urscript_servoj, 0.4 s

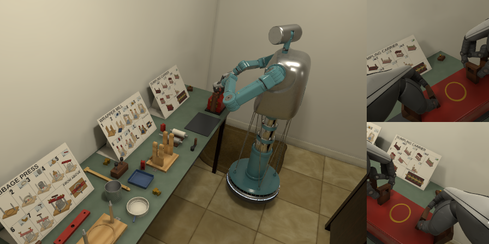R joints 45 42 -64 123 24 -72 80, 435 -99 160, 1 31 -95, 100 -2 1, 14, tips 16 27 125, 16 68 125, 6 44 63. L joints 49 31 -69 118 22 -76 81, 440 37 160, 0 -31 -95, -100 2 -1, 15, tips 15 -26 124, 15 -68 125, 6 -44 63. Torso joints 404. Base. Camera -106 1918 1175, 33 -76 -56, -89 -44 7
servoj([0.7840, 0.7363, -1.1237, 2.1499, 0.4239, -1.2640, 1.3895]) # right
rq_move(217) # right
set_thumb([0.016, 0.027, 0.125]) # right
set_index([0.016, 0.068, 0.125]) # right
set_middle([0.006, 0.044, 0.063]) # right
servoj([0.8484, 0.5494, -1.1984, 2.0530, 0.3833, -1.3214, 1.4068]) # left
rq_move(216) # left
set_thumb([0.015, -0.026, 0.124]) # left
set_index([0.015, -0.068, 0.125]) # left
set_middle([0.006, -0.044, 0.063]) # left
set_torso([0.404])
set_base([0.000, 0.000, 0.0000])

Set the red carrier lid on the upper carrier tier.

servoj([0.7839, 0.7363, -1.1238, 2.1506, 0.4237, -1.2649, 1.3896]) # right
rq_move(188) # right
set_thumb([0.016, 0.018, 0.125]) # right
set_index([0.015, 0.076, 0.126]) # right
set_middle([0.006, 0.044, 0.066]) # right
rq_move(188) # left
set_thumb([0.015, -0.019, 0.124]) # left
set_index([0.015, -0.075, 0.125]) # left
set_middle([0.006, -0.044, 0.067]) # left
